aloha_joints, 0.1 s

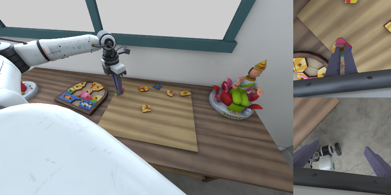R joints -3 106 13 126 -71 89 -117, 320 -366 184, 0 0 -100, -42 -91 0, 128. L joints 83 79 -85 102 -91 89 17, 413 437 80, 0 -1 -100, -12 -99 1, 10. Torso joints 328. Base. Head 36 47. Camera 135 46 497, 55 40 -73, 58 -81 0
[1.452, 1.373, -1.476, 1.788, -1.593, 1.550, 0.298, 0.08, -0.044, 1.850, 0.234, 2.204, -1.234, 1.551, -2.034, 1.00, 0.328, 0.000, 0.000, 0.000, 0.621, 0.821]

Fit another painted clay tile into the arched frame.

[1.432, 1.490, -1.465, 1.774, -1.588, 1.545, 0.020, 0.05, -0.043, 1.850, 0.234, 2.204, -1.235, 1.551, -2.034, 1.00, 0.328, 0.000, 0.000, 0.000, 0.619, 0.821]
